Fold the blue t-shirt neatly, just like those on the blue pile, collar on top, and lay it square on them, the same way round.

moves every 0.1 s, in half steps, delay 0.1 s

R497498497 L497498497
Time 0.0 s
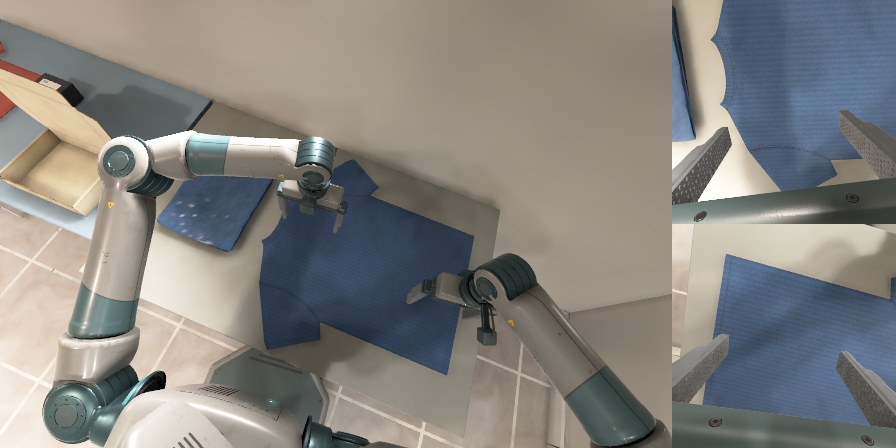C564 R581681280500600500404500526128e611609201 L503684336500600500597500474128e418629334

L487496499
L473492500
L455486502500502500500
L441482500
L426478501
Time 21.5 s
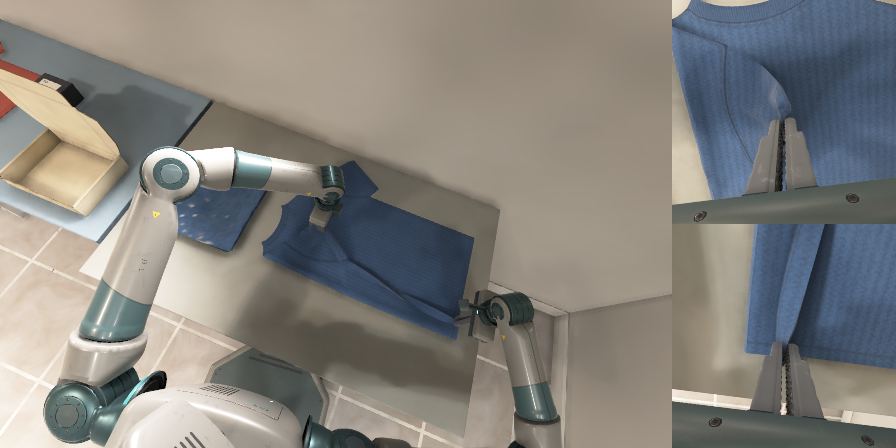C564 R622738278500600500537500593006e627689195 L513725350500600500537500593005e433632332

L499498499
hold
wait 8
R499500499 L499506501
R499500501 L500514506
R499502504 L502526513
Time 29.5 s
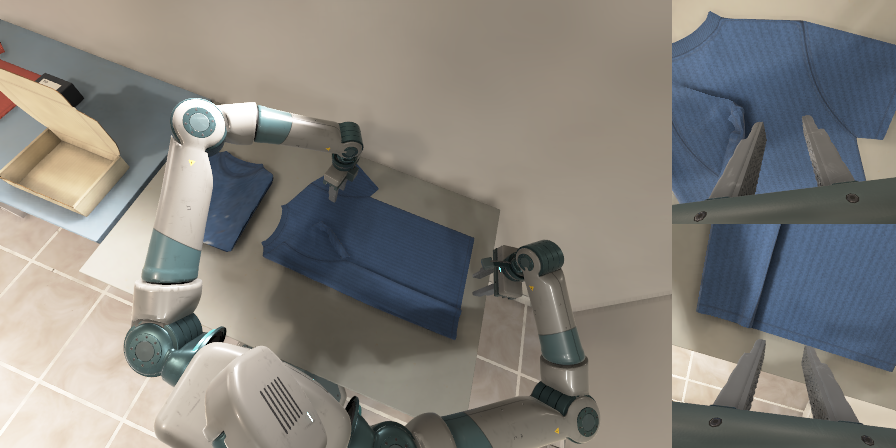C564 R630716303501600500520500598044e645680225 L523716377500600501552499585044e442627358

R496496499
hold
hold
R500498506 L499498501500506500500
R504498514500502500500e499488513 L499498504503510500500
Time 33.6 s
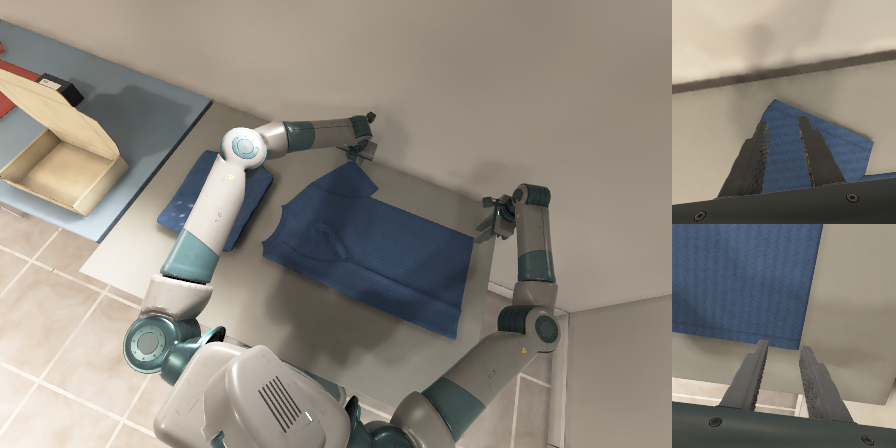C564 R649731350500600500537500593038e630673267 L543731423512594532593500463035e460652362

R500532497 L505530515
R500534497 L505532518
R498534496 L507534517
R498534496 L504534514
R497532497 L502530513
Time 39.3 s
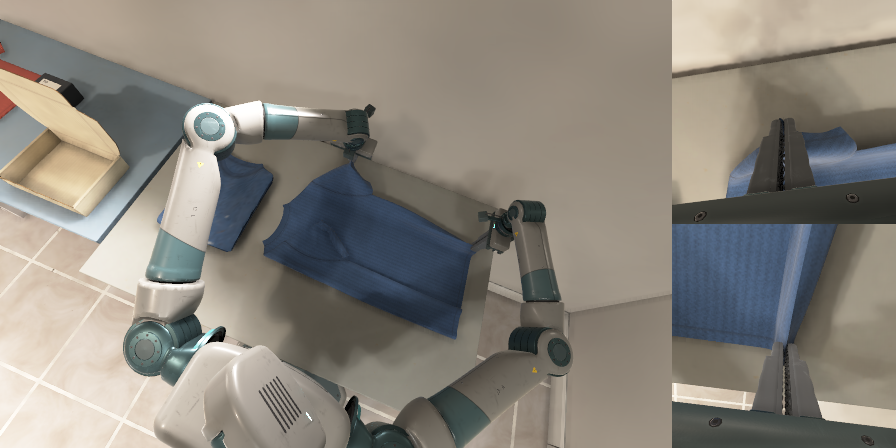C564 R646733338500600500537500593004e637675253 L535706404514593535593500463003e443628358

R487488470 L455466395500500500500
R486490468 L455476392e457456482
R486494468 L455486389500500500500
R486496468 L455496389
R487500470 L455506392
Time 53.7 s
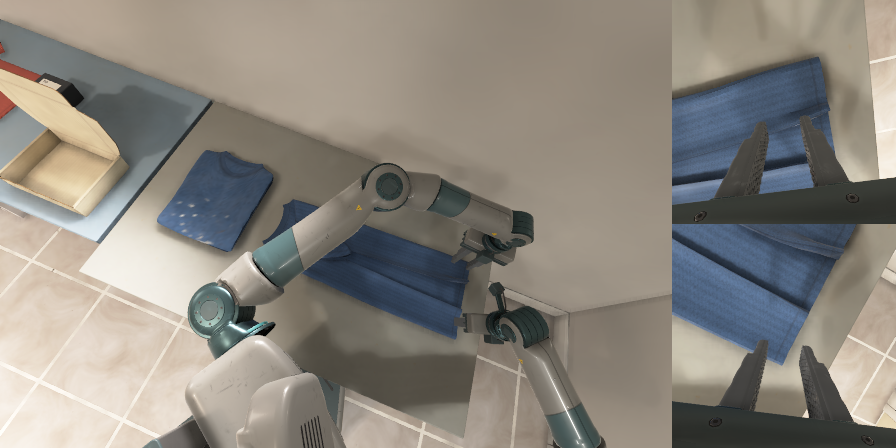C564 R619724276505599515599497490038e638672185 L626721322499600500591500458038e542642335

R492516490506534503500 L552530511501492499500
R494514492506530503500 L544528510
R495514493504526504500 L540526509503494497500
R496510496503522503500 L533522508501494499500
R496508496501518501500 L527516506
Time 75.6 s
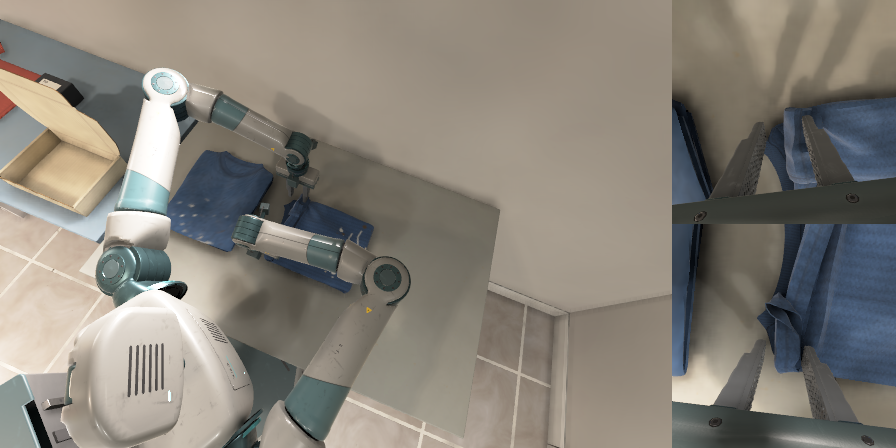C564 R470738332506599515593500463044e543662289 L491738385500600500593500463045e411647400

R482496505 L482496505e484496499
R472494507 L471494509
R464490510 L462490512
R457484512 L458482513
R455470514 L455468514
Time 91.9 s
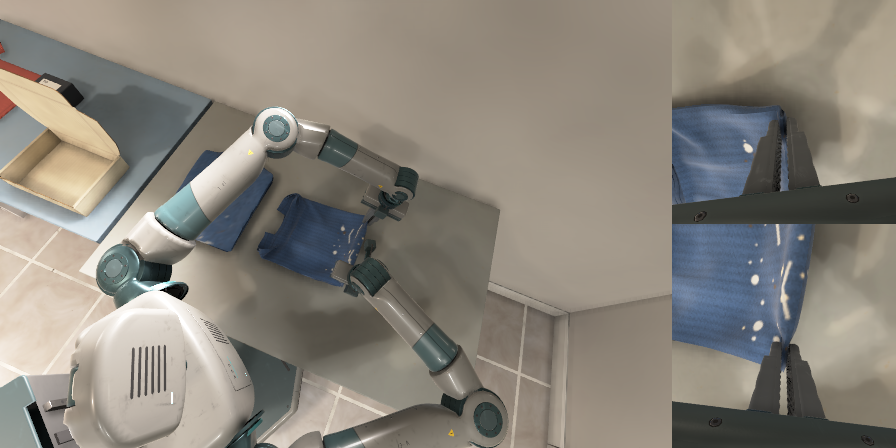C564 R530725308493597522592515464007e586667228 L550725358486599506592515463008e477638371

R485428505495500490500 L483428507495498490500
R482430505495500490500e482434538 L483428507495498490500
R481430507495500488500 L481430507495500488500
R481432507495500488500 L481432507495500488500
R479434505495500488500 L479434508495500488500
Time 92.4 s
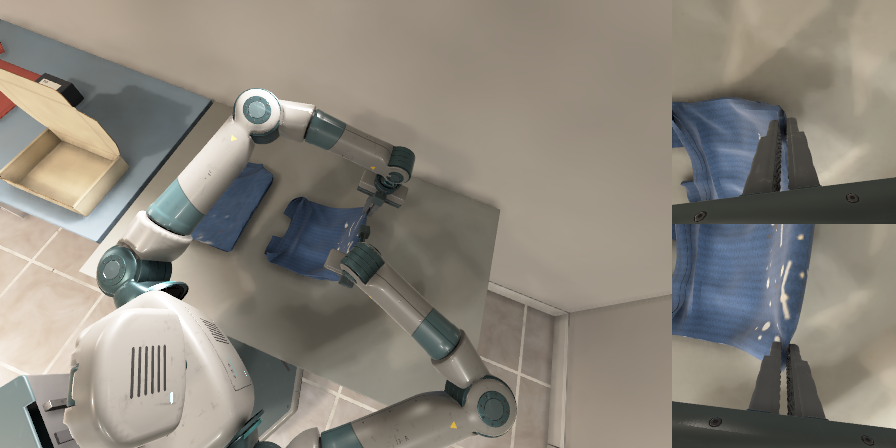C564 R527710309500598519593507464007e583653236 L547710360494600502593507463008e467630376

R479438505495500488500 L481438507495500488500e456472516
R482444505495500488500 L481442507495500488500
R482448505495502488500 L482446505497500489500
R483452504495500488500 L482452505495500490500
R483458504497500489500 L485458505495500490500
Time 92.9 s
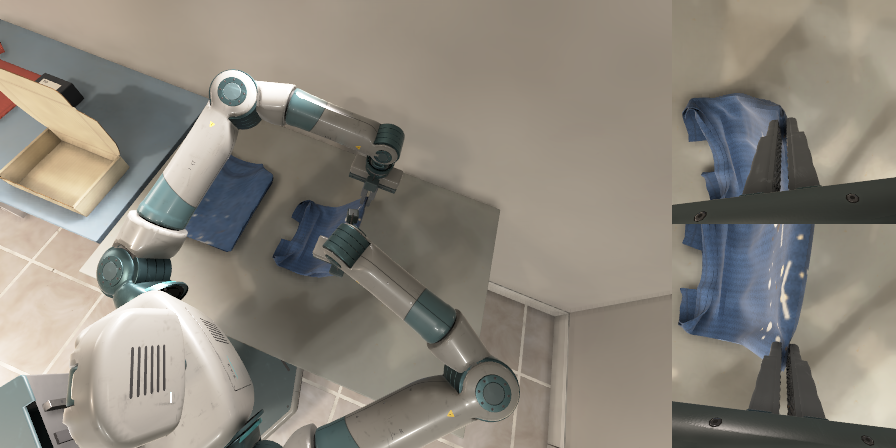C564 R523698311509598515593498463007e577642243 L543698362503600499593497463008e457625379

R486464504497500492500 L486464504497500492500
R489470503498500493500 L489470503498500493500
R492480500497500494500 L493480502498500496500
hold
hold
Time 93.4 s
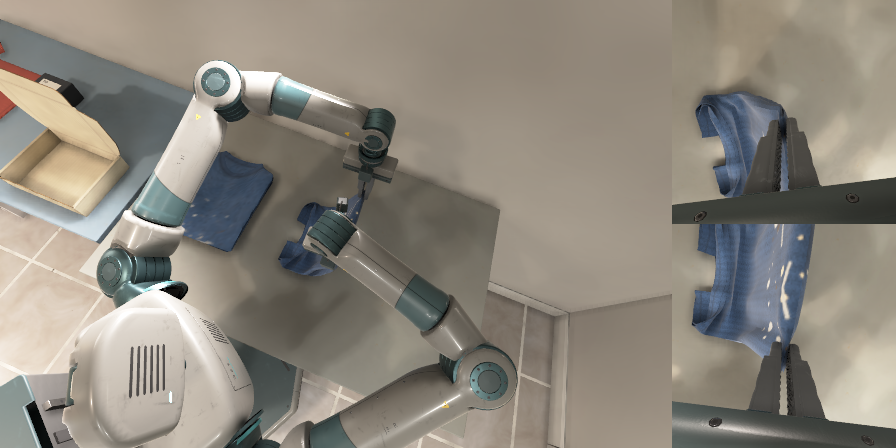C564 R521691312514598513593492463007e573636247 L541692363508600497593491463008e452624381

R500498497
hold
hold
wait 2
R501498496 L498498496
hold
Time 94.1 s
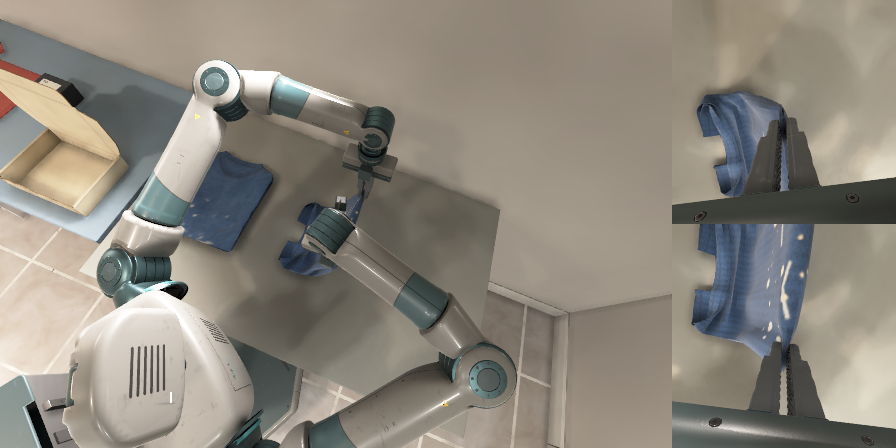C564 R521691312514598513593491463007e573636247 L541692363508600496593491463008e452624381

R500498494
R498498496 L500496497
hold
hold
hold
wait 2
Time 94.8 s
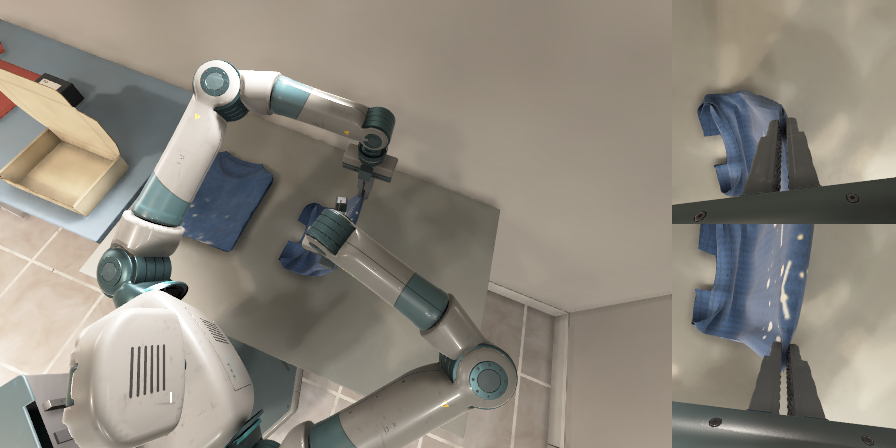C564 R521691311514598513593491463007e573636247 L541691362508600496593491463008e452623381

hold
R500490497501500499500 L501490496
R501484496 L503482494500498497500
R501476493501500496500 L504474493
R502472491498500496500 L501470493500498494500
R502468491497500494500e491470495 L501466493498500493500
R505466491497498494500e488458489 L501464493498498493500
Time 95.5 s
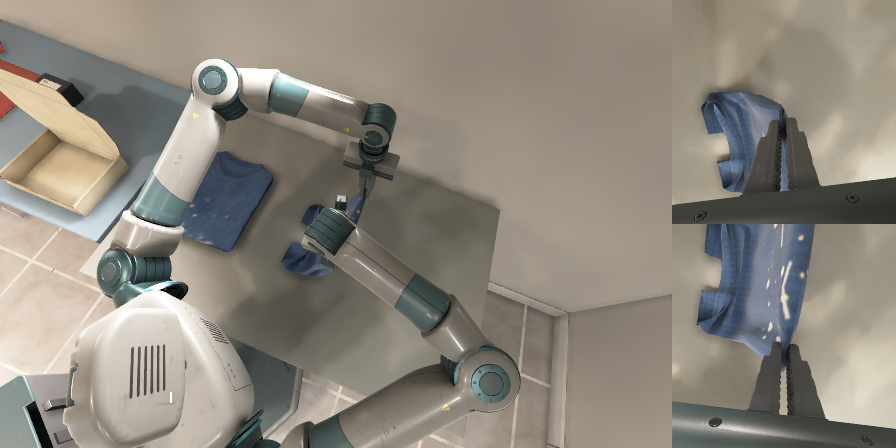C564 R522687311516598513593489464007e573632246 L542687362510599496593489464008e451622381

R505462491497498492500e485446484 L502462491498498493500
R508460488497498492500e485452484 L502460491498498493500
R508458488497498492500e486458485 L504458490497498492500
R509456487497496492500e485452481 L502456491497496492500
R509454487498496490500e479442476 L501454490497494492500
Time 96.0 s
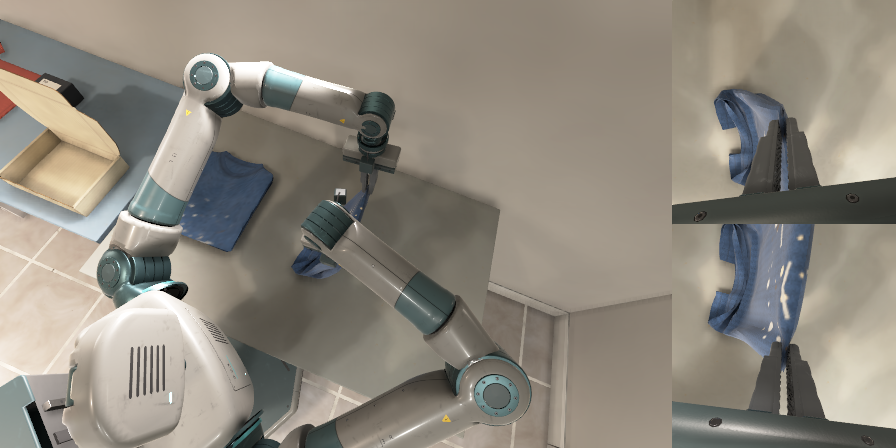C564 R523679309521597511593484466007e569622243 L542679360516599494593483466008e448619381

R509454484497494489500e479444476 L499452489498494490500
R510454482497494489500e481456480 L499452486497494489500
R510452482497494489500e479454478 L499452486497494489500
R513452482495494488500e475448474 L499454489495492488500
R515454481496492486500e475450474 L499452486496492486500
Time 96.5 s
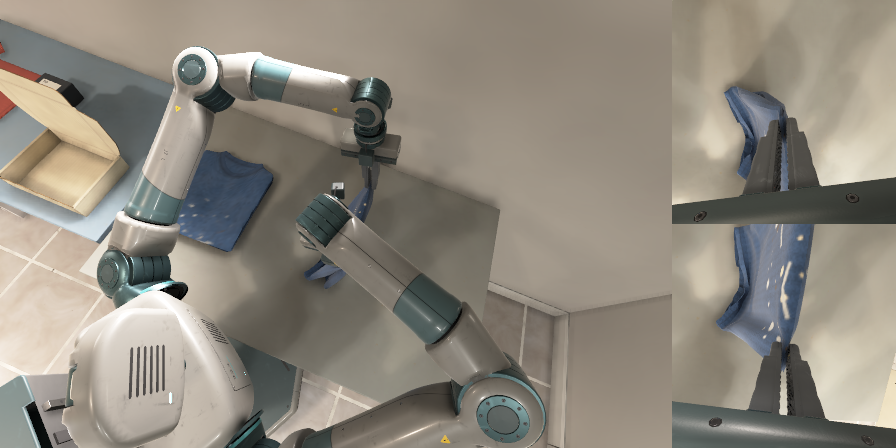C564 R526669306528596510592476470007e564610238 L542669358523597493592476471008e444616380

R514454478495490485500e479458476 L495454485496490486500
R516454477496488483500e479456470 L493452483496488483500
R520454472495484482500e475452462 L491452481496484483500
R521454471496482480500e479456457 L488454478495482482500
R522454469496480480500e479456452 L485454475496480480500
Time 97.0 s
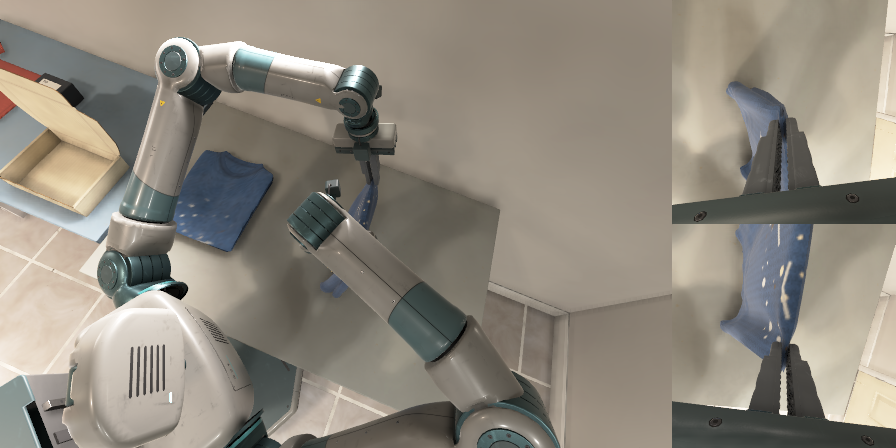C564 R530660301538592510591464480007e559600230 L541660355535593493591464481007e437612381

R527456470496478480500e480458447 L483456477496478480500
R527460473497476479500e486468450 L481460480497476479500
R526464477497474479500e495482458 L479464481499476480500
R526470483499476480500 L478470486499476480500e452478494
R523474489499476480500 L477474490499476483500
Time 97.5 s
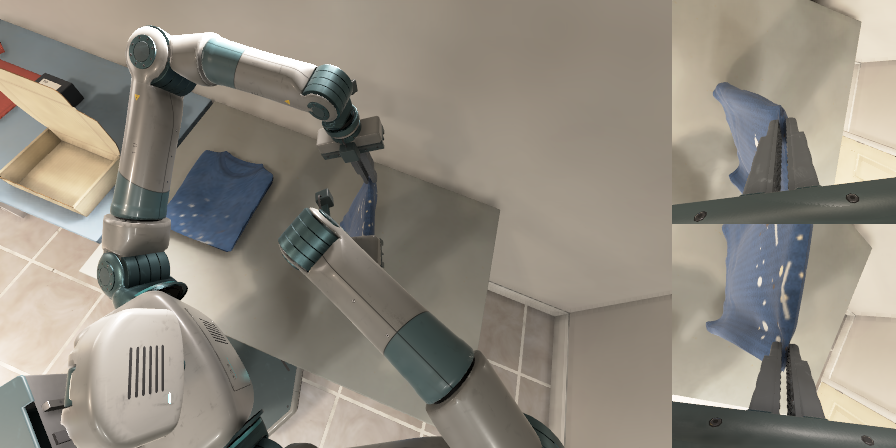C564 R535652296549586516587451496007e556593220 L537652351549587499587451497007e426607381

R522478493499476483500 L477478496499476483500
R521480497499476483500 L477480496501476484500
R521482500501476484500 L477484496501476484500
R521484500503476484500 L477486496502478486500
R520486502503476484500 L477484496502478486500
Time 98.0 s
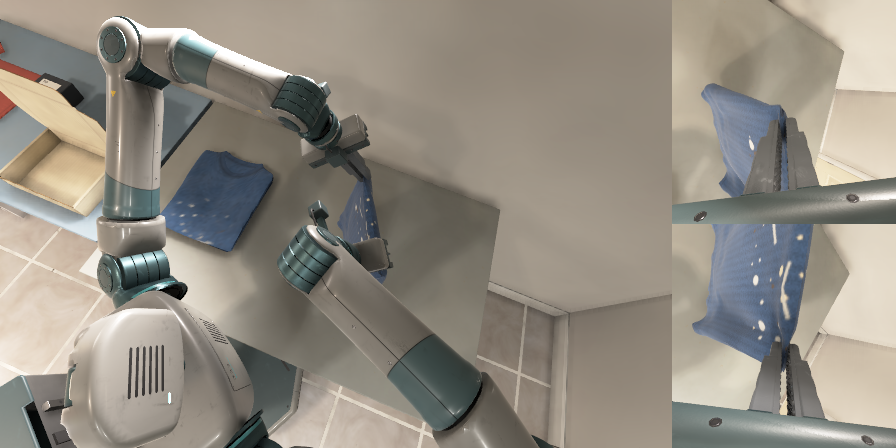C564 R540648296555580525580441511007e558594215 L533648351558581508580441511007e416604379

R521486503503478484500 L477486496502478486500
R520488505502478486500 L478486494504476487500
R522488506504478487500 L480488495504478487500
R520490507504478487500 L481488494502478489500
R520490507505478488500 L481490494504478490500e485478484
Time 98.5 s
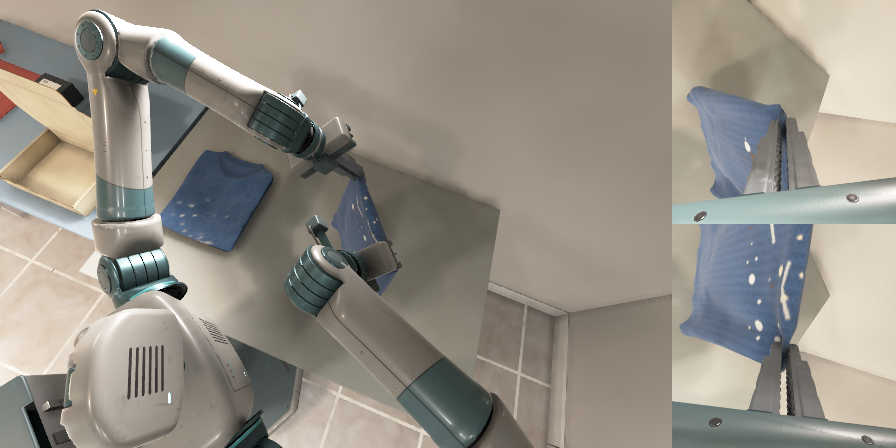C564 R545646298557573536571433522007e562597210 L528646350564574520571433522007e411600377

R519490509504478490500 L483490495504480490500e489474479
R518490510504480490500 L481492497505480491500
R516492509504480490500 L484492497505480491500
R516494512504482490500 L484494497504482493500
R516494512504482493500 L487494499504482493500
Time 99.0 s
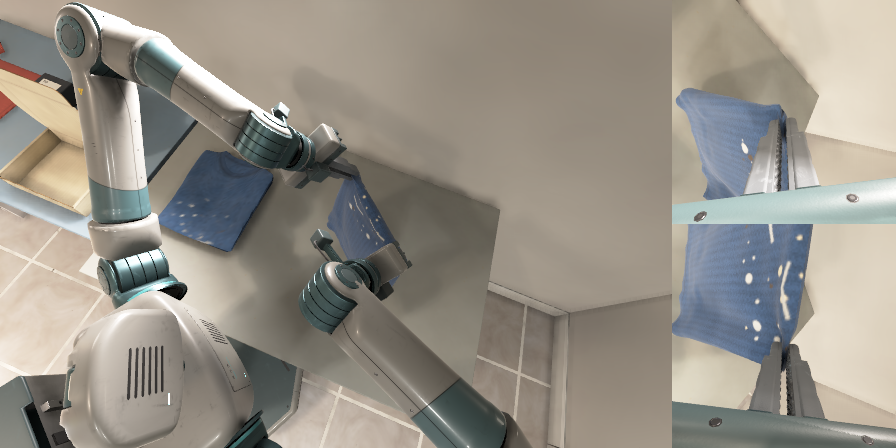C564 R549645300556568547563428530007e566602205 L525645350565569531563428530007e409595372

R516496512504484493500 L487496499504484493500
R513496512504484493500 L489496498503484494500
R512496511504486493500 L489496498503486494500
R509496511503486494500 L490496499504486496500
R509496511503488497500 L490496499504488496500
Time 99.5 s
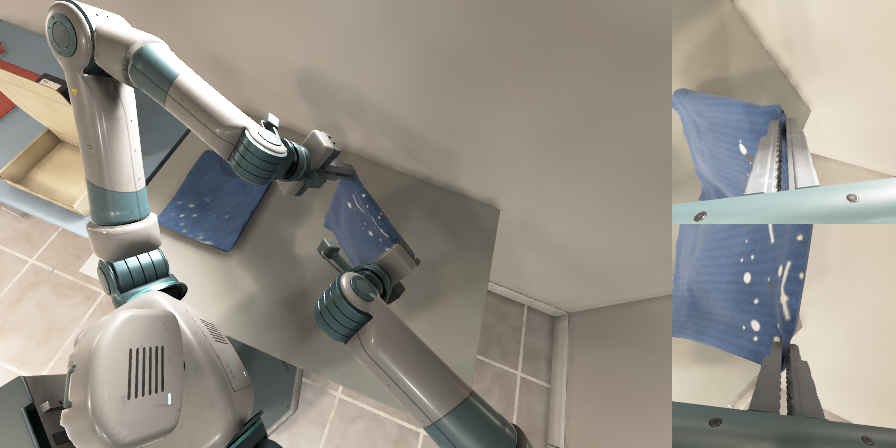C564 R552644303554565554556425534007e569605203 L523644350564566539556425535007e410592370

R509498511503490497500e518528495 L493496499503488497500
R509498508503490497500 L494498497503490497500
L496498499
hold
hold
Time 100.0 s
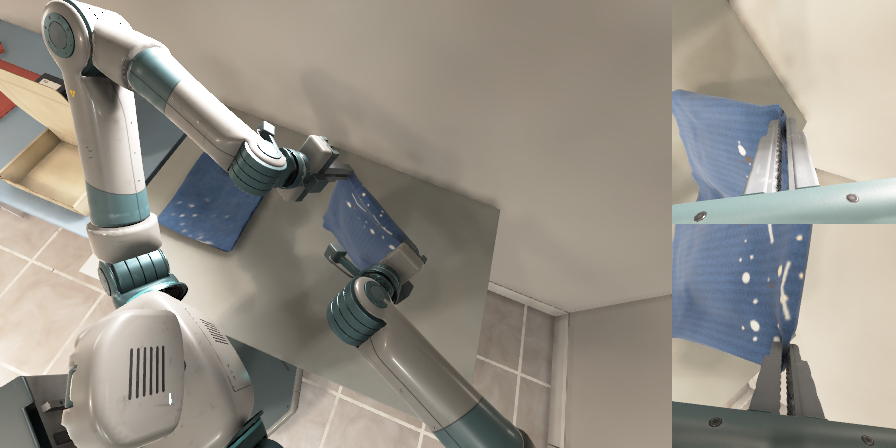C564 R554644305551563558553423537007e572610201 L522644350562564545552423537007e411590367

R497498500
hold
hold
hold
hold
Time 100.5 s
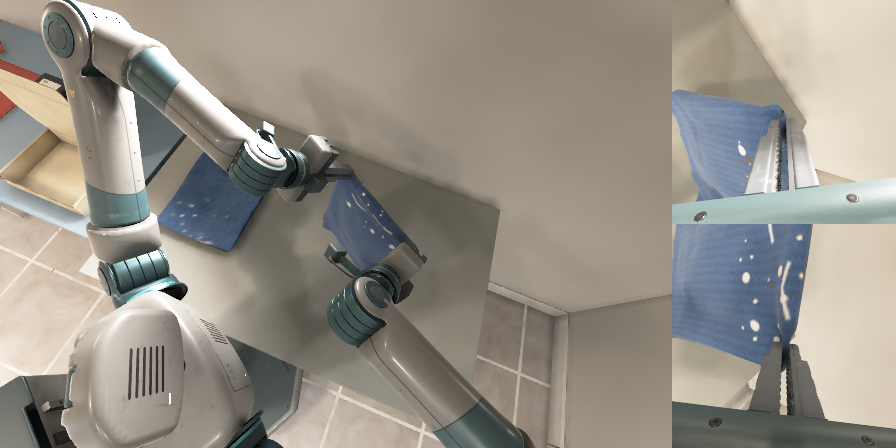C564 R554644305551563558553423537007e572610201 L522644350562564545552423537007e411590367

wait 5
B499501502
B493503508
B483507518
B473512530
B464516541
B455519550
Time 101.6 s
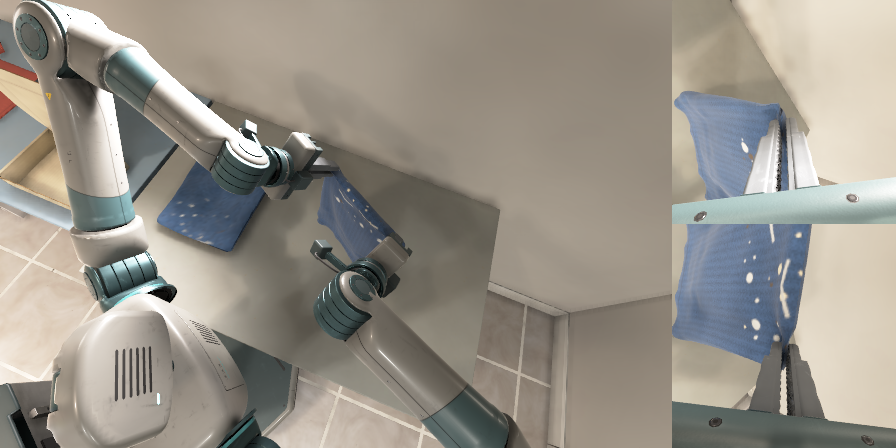C564 R541645311547563562550423540007e563610210 L506644353559564549550423540007e388590361

L494498500499500499500 B448521557
B444523562
B441523566
B439524567
B440524567
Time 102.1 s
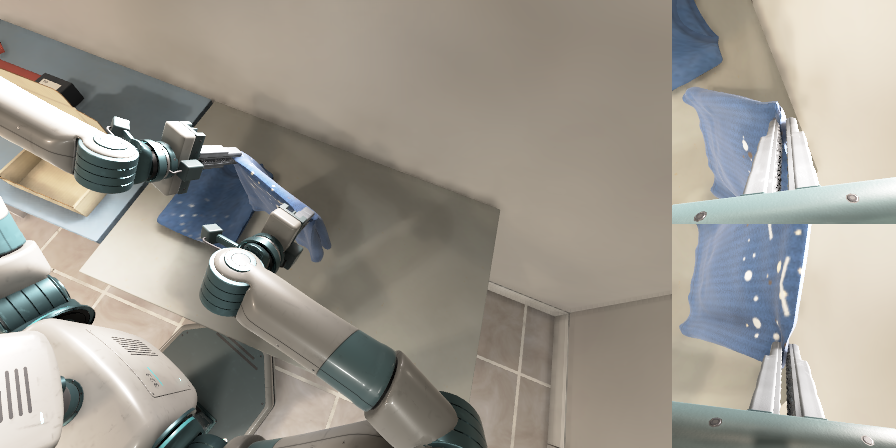C564 R489644323532563571539423551007e535610230 L446644356546564561539423551007e328590336

B444523563
B449520558
B455518551
B462516542
B472512532
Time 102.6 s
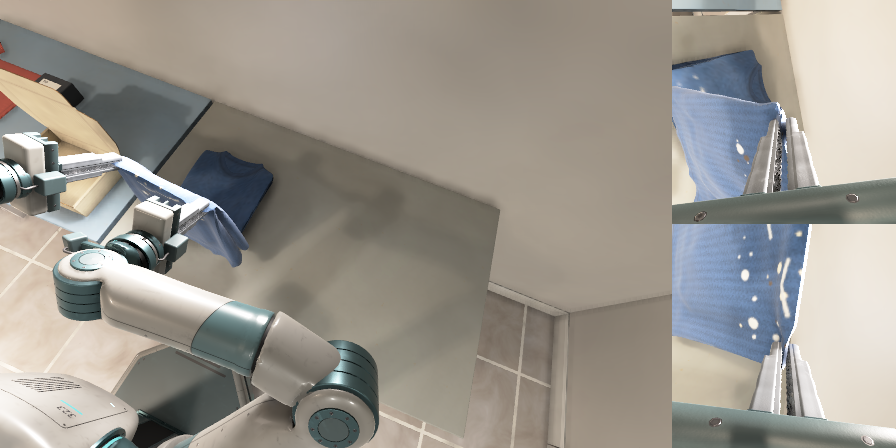C564 R440644323516563576527423558007e506610243 L390644346532564570526423558007e283590303

B482508521
hold
hold
hold
hold
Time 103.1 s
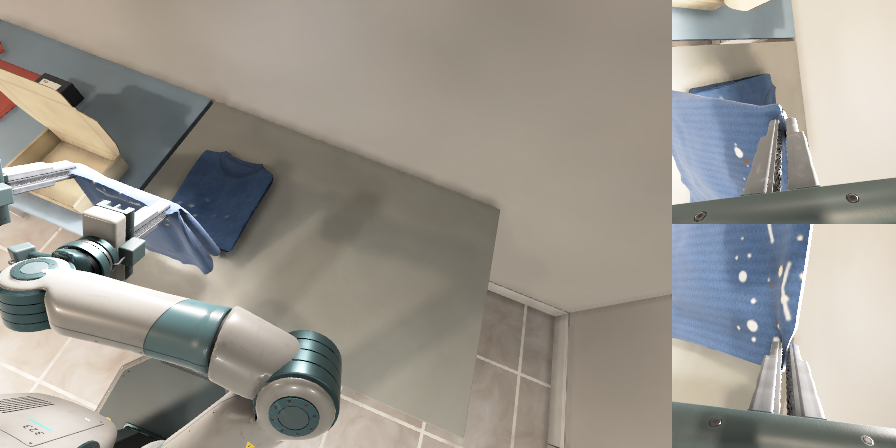C564 R430645322512563577524423560007e501611244 L379645343528564571524423560007e276590297

hold
hold
hold
hold
hold
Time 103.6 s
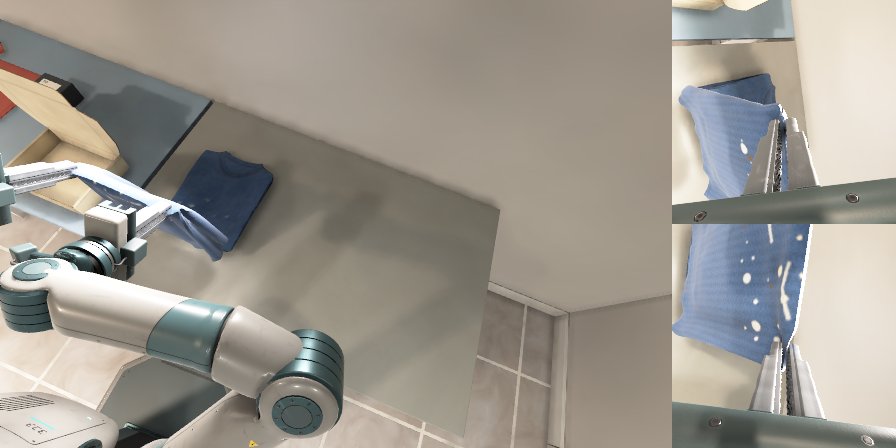C564 R429644322512563577524423559007e501610244 L378644342528564571524423560007e275590296

hold
hold
hold
hold
hold
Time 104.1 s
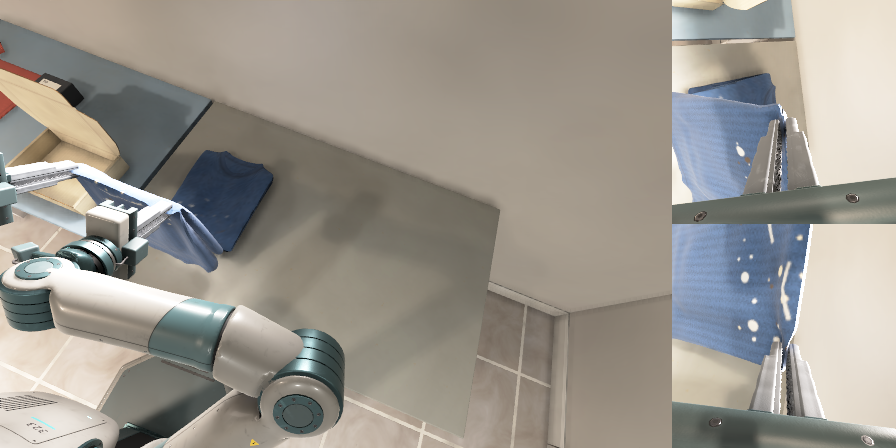C564 R429644322512563577524423559007e501610244 L379644342528564571524423560007e275590296

hold
hold
hold
hold
hold
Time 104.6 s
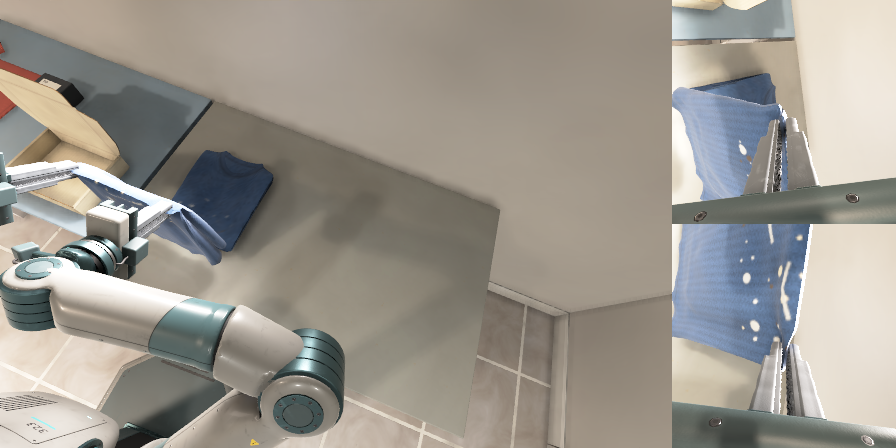C564 R429644322512563577524423559007e501610244 L379644342528564571524423560007e276590296

hold
hold
hold
hold
hold
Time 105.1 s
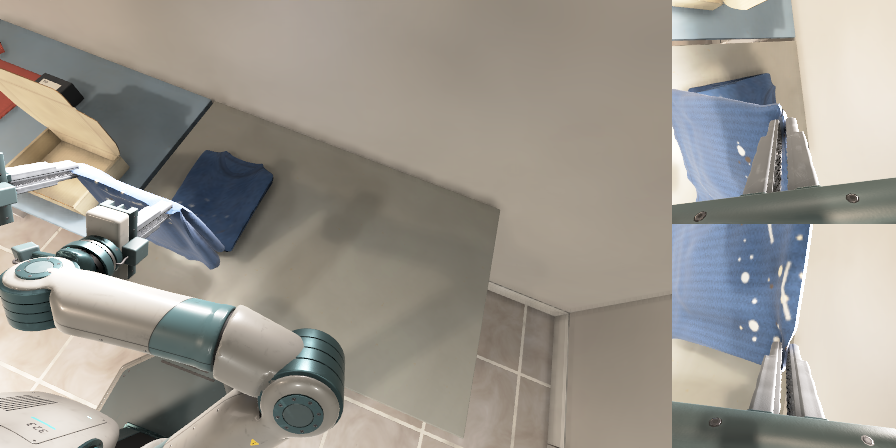C564 R429644322512563577524423559007e501610244 L379644342528564571524423560007e276590296

hold
hold
hold
hold
R500498500 L500498500
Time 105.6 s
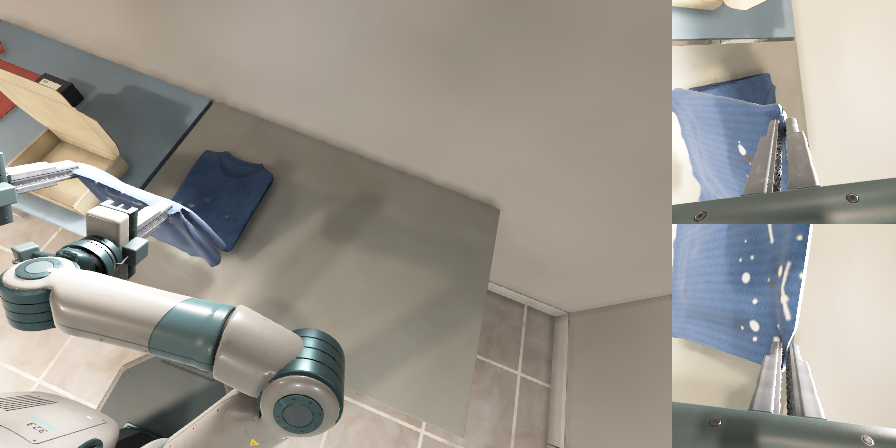C564 R429644322512563577524423559007e501610244 L379644342528564571524423560007e276590296

R500498503 L500498503
R503496508 L503498508
R505496515 L505496515
R507494522501500499500 L507496522
R510494528 L508494526501500499500
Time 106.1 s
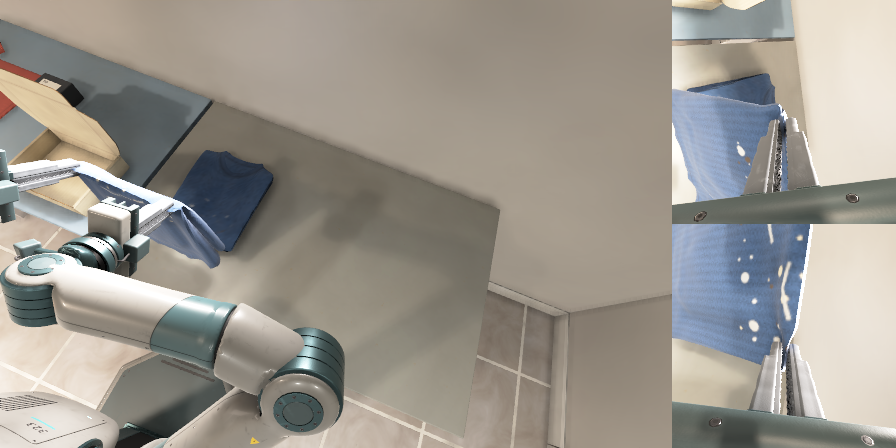C564 R430644324512563577524423560007e501611245 L379644344528564571524423560007e276591298

R512492535 L510494533
R513494539501498499500 L513494539503500500500
R515492546 L515494546503500500500
R518492551504498498500 L517492550e518508519
R519492557 L519492557504500498500e521510522
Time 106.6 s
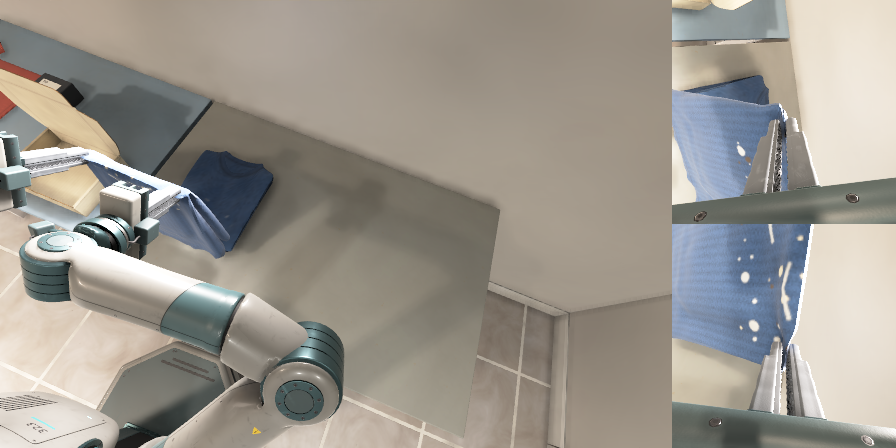C564 R433643332512563577523423559007e502614248 L382643353528564572524423559007e279593301

R520494561504500498500 L520492561e524510521
R520492567 L522492565
R525492571504500498500 L522494571503498497500
R524492575504498498500e493516523 L525494574
R527494578 L525494577504498498500
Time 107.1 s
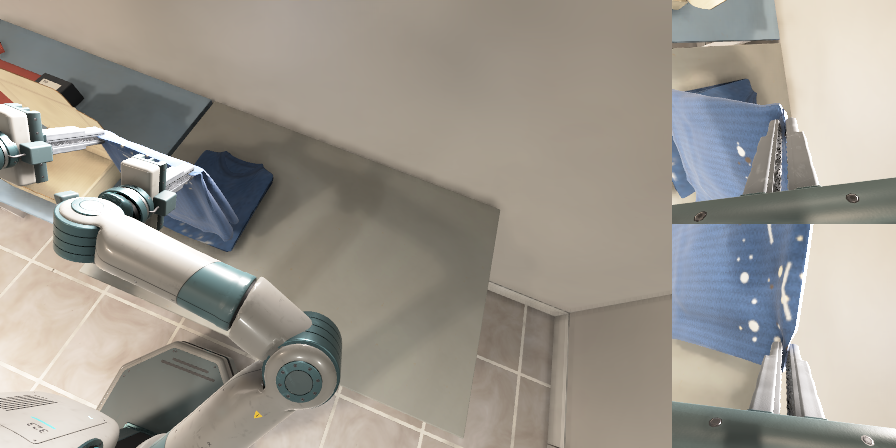C564 R438642347512561578523422558007e501617252 L387642367529562573523422558007e284595306

R528494579504498498500 L527494578
R530496581504500498500 L528494579504500498500e540518531
R530496583504500498500 L528496582504500498500e543518530
R528494585506500497500 L530496583504500498500
R530496583 L528498585504500498500
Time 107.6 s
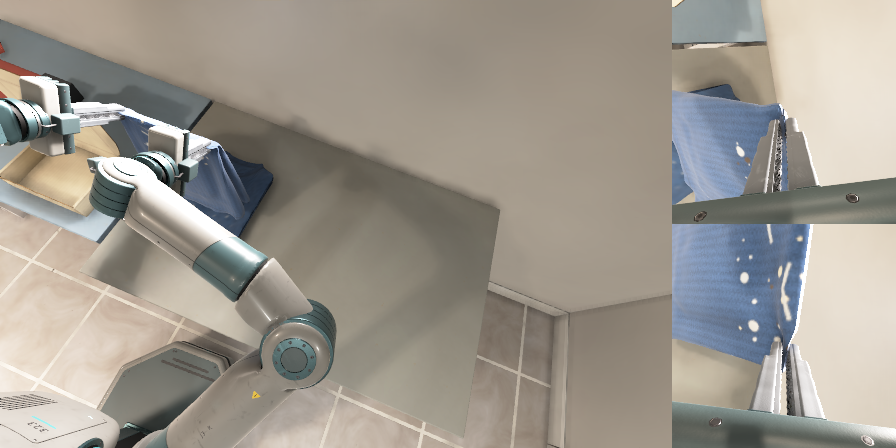C564 R444642364512560579522421557007e498621258 L393642384528561574522421557007e293599313

R531498585504498498500 L530498583506500497500
R531500585504498498500 L530500583
R530500583 L530500581
R530500581506500497500 L530500581504498498500e557528530
R530502578 L527502578e558528528
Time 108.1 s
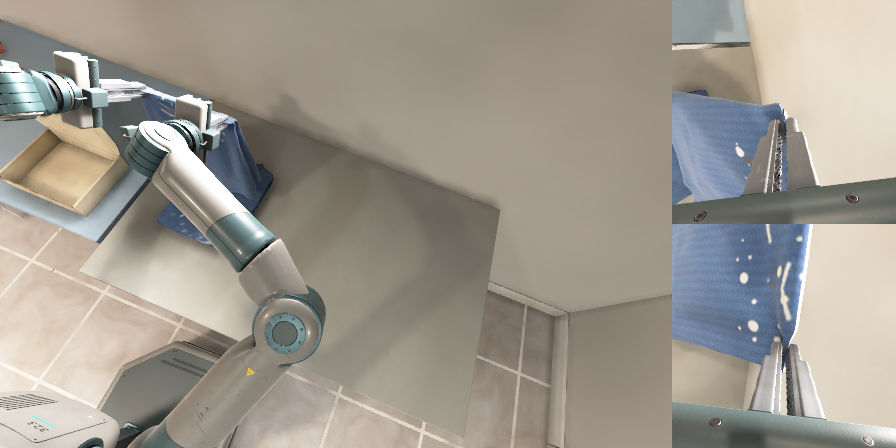C564 R451642383512559580521420556007e494625266 L400642402529560575521420556007e303605319

R528502576 L527502575504498498500e557530527
R528502574504498498500 L526504572504500498500e557534527
R525504571504498498500 L526504569504500498500
R525504565 L523504567504500498500
R521504560504500498500 L523504561
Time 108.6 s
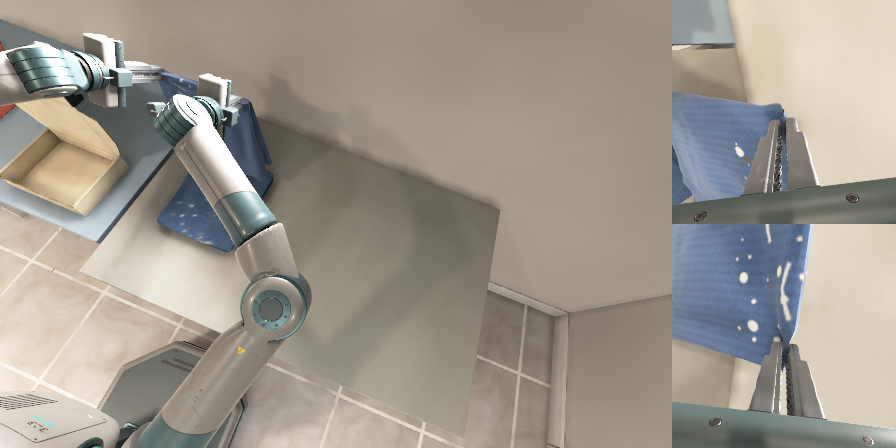C564 R457644399512557581520419554007e487629274 L406644419529558576521419555007e314611324

R520504556504500498500 L520504556504500498500
R518502551504500498500 L520504550
R518502546504500498500 L516504544504498498500
R515504540 L515502540
R513502533 L512502535
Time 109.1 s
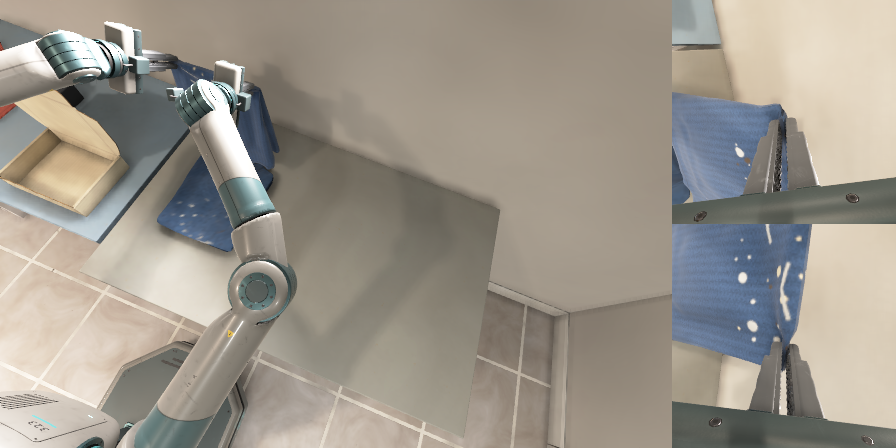C564 R462645411512556582520418553007e481632280 L410645431529557577520418553007e324617327

R508502526 L510502528
R508500521 L507502519
R506500514 L505500512
R503498508 L505498507
L501498501501500499500
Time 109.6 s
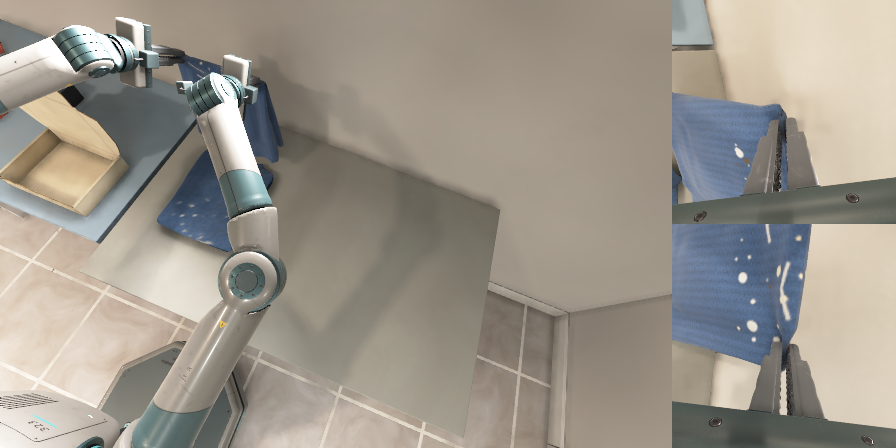C564 R464646417512555582520417553007e477633283 L412646436529557577520418553007e329620328

hold
R498498496501500499500
hold
hold
hold
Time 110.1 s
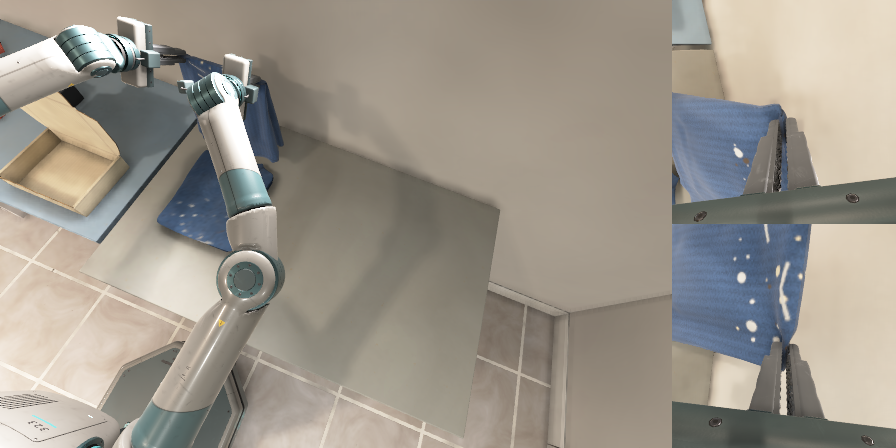C564 R464646417513555583520417552007e477633283 L413646437529556577520417553007e329620328

R500496497
hold
hold
hold
hold
hold
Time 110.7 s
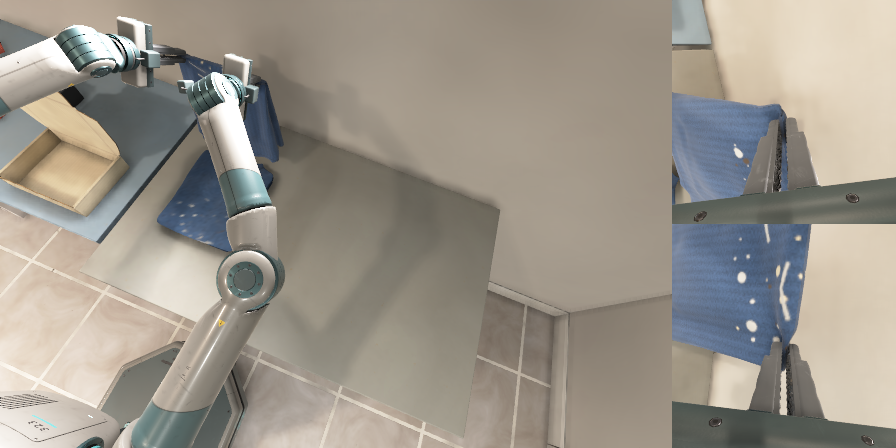C564 R464646417513555583520417552007e477633283 L413646437529556577519417553007e329620328

hold
R500506497 L501506499
R503516497 L504514498
R506526497 L504524498503500500500
R508530497 L506528497
R507532495 L504532496
R504532496 L504532496
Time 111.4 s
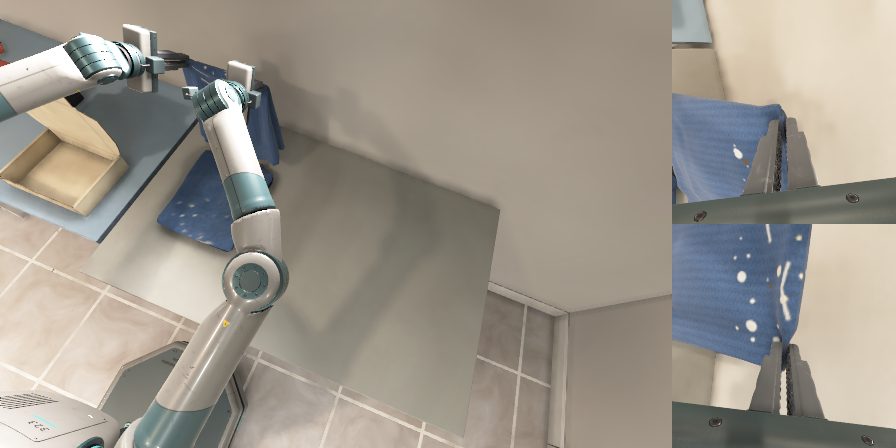C564 R465651417513555583520417552007e480636282 L414651437529555578520417552007e329622329

R503534494 L503534494
R501534493 L501534493
R496534483 L496536483
R492534474 L492534474
R485534460e532510483 L485534460e470492500
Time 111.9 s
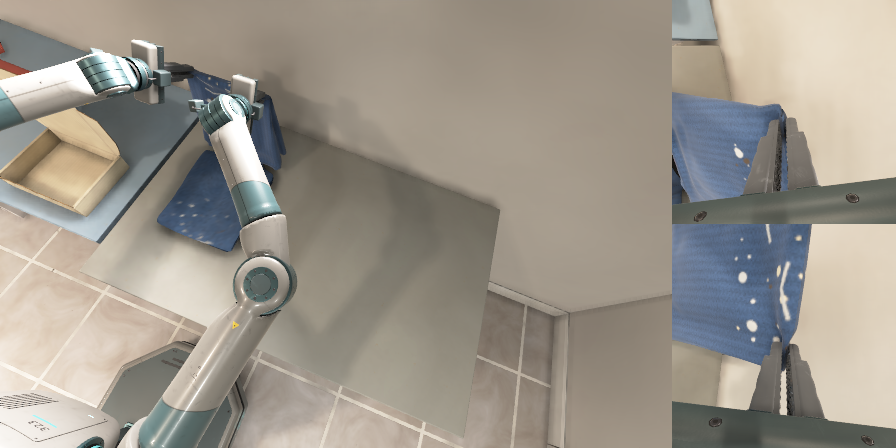C564 R465658416513555583519417552007e483639281 L414659436529555578520417552007e327624330

R482534451 L480532450
R479534443 L479534443
R477536439 L476536440
R476540438 L477540439
R476542440 L476540440
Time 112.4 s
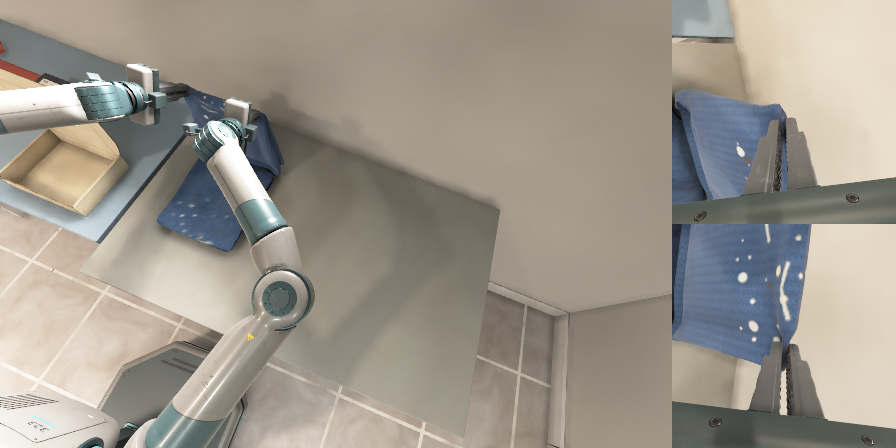C564 R461667405513554583519417552007e493641275 L410667424529555578519416551007e316620329

R479542443 L477542442
R479544443 L477544445
R479544443 L479546443e473502500
R479546443 L479546443
R479546443 L477546442
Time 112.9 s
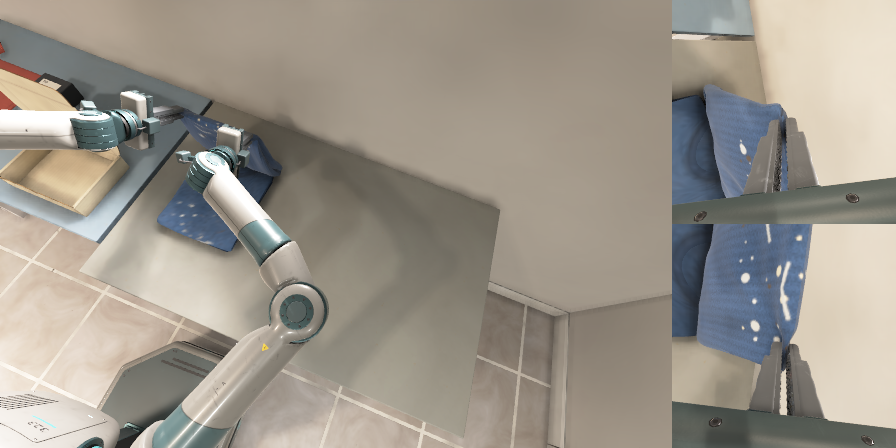C564 R456677393513554583519417552007e500645270 L405677412529555578519416551007e308619329

R479548443e522522485 L477546442
R477548442e518518486 L477548442
R477548442 L479548443
R479548443 L479550443
R479548443499500501500 L479548443
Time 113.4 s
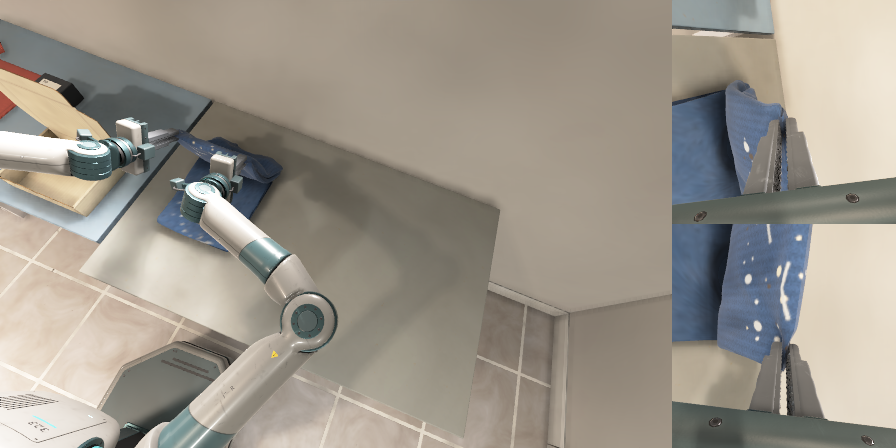C564 R452687381513554583519417552007e504649266 L401687401529555578519416551007e302622330

R480548444 L477548445
R480548444 L479548446e488518508
R480546447 L480548447e490516508
R480548447 L482546449
R480546450 L480546450
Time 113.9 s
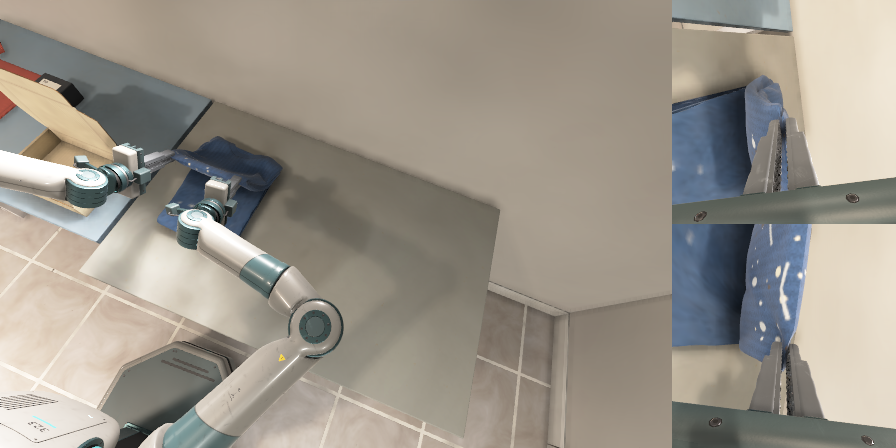C564 R448698370512555583520417552007e507655264 L396698389529555578520416551007e299626331

R482544451 L482544451
R482542454 L482542454
R484540456 L484540456
R484540458e503522500 L485540457497500500500
R487538461 L487538461
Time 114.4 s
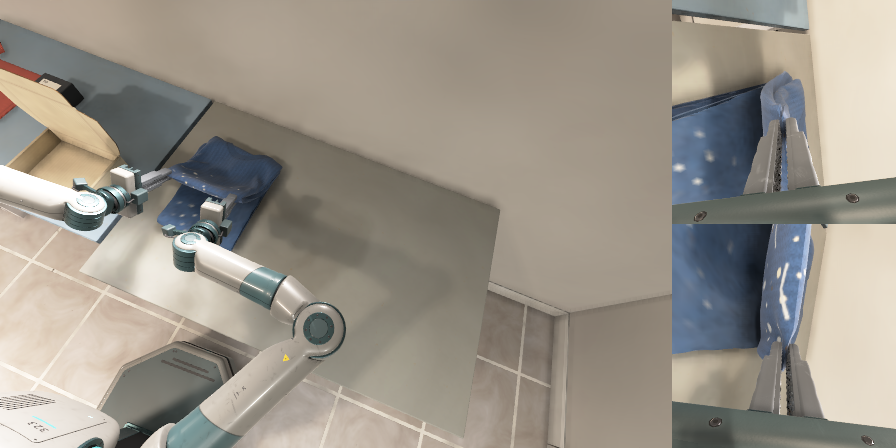C564 R444706362513555583520417552007e509660263 L393706381529555578520417552007e298630333

R487536464 L487536464e503520508
R487534464 L485534465500500500500e503520508
R487530467 L487530467e505520507
R487526470 L489528471e503522508
R490526472 L490526472e506522508
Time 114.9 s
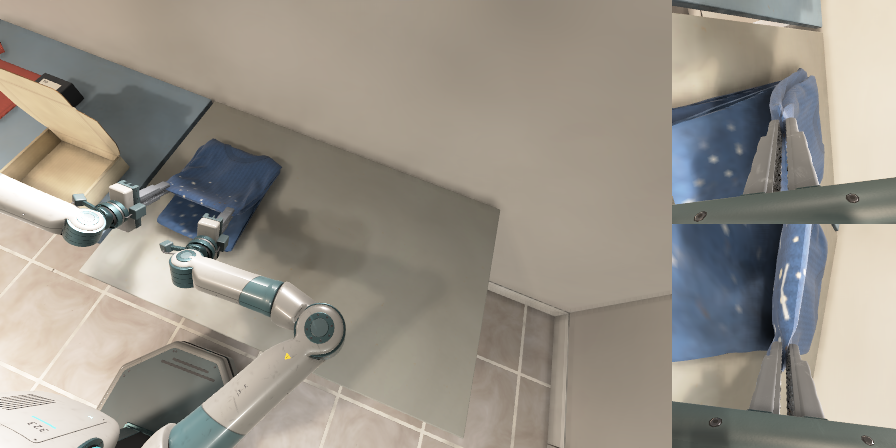C564 R442715354513555583520417552007e509665263 L390715373529556578520417552007e298635335

R492522476 L492524476e506520508
R492520479 L493520478e505516507
R493516481 L493516481
R494510486 L494510486
R497504492
